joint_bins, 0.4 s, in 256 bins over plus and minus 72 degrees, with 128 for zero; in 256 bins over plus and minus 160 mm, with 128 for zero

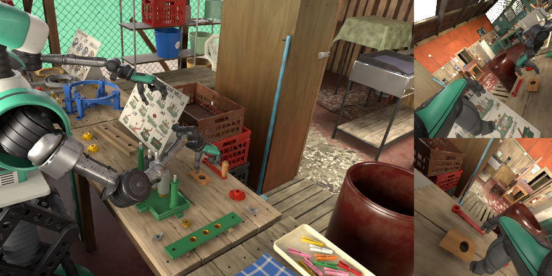R joints 47 21 -40 74 20 -64 30, 644 -149 77, 5 -2 -100, 100 4 5, 74, tips 15 3 124, 24 91 126, 6 91 125, -10 40 66, -22 39 59. L joints 81 63 -82 100 89 -27 -5, 592 169 256, 32 -27 -91, -70 58 -42, 65, tips 15 -7 125, 24 -87 126, 6 -87 125, -10 -40 66, -22 -39 60. Torso joints 309. Base. Camera -82 -997 840, 56 66 -49, 79 -61 8

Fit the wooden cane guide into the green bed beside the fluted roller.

128 126 128 121 129 131 126 195 128 128 128 128 128 128 128 128 128 128 128 128 128 128 128 128 128 128 127 129 128 127 175 128 128 128 128 128 128 128 128 128 128 128 128 128 128 128 128 128 128 128
